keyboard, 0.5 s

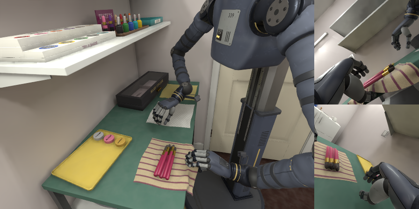R -2 499 684, -38 87 -32, -66 -50 -56, 29, tips 15 24 125, 21 69 125, 4 69 125, -13 69 122, -27 71 109. L 107 535 455, -85 47 25, 45 88 -13, 50, tips 15 -11 125, 21 -78 126, 4 -75 125, -13 -75 121, -28 -77 109. Base. Camera 1021, -3 50 87, 100 6 0

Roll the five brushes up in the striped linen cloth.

L> d3 f5 s1 k1 l2 x18 thumb 0 -8 0 index 0 9 0 middle 0 8 0 ring 0 8 0 little 0 7 0
